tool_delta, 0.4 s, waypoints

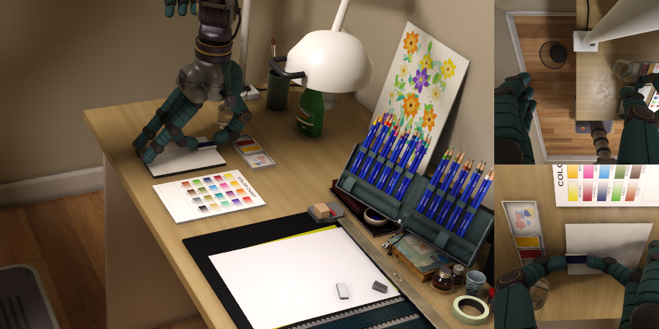R -27 1012 1701, -3 100 -1, -90 -3 -43, 41, tips 0 -37 208, 37 158 212, 0 32 210, -37 153 216. L -63 825 1998, 0 100 0, 43 0 -90, 202, tips 0 120 232, 37 -117 234, 0 -117 234, -37 -117 234. Camera 1030, 4 53 85, 100 -7 0

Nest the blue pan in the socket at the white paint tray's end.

R500500496500500500496t500502499i500497502m500499500r500504495 L500500500500500500500
